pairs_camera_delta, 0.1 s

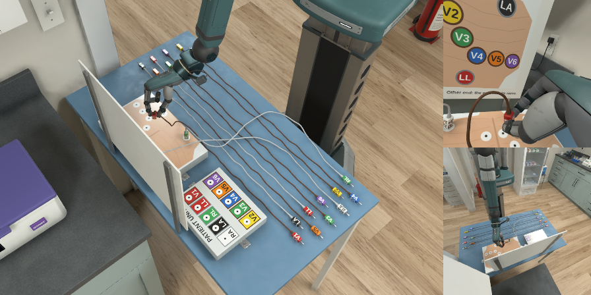R -196 -102 1341, -21 87 44, -97 -12 -23, 1, tips 16 35 124, 16 57 125, 7 45 63. Base. Camera 1199, 1 -55 -83

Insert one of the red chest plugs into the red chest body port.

position x=-13 y=+37 z=+2 rotation rx=-11.3 ry=+8.1 rz=+2.3 grip=-1 thumb thumb_x=+2 thumb_y=+11 thumb_z=-4 index index_x=+2 index_y=-11 index_z=-4 middle middle_x=+0 middle_y=+0 middle_z=+0 | base forward=+0 left=+0 turn_left=+0.0
